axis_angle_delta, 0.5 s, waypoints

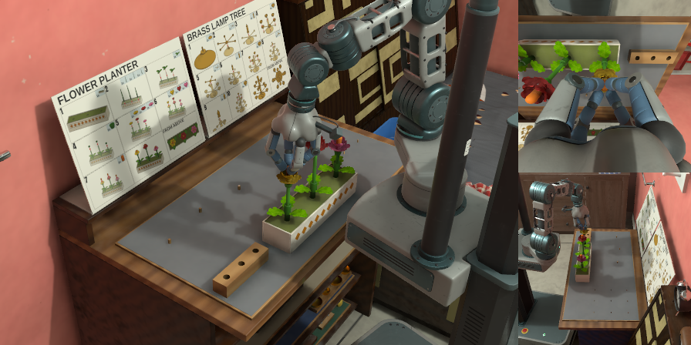R 308 212 232, 12 2 -99, 54 84 9, 12, tips 0 -14 157, 15 0 157, 0 17 157, -16 0 157. Camera -588 1130 1089, 61 -56 -57, -67 -74 1

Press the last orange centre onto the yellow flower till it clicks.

position: 0.9 -0.3 5.8; gripper: 5.0; thumb: 0.0 -2.0 0.1; index: 1.9 0.0 0.1; middle: 0.0 1.8 0.1; ring: -1.8 0.0 0.1
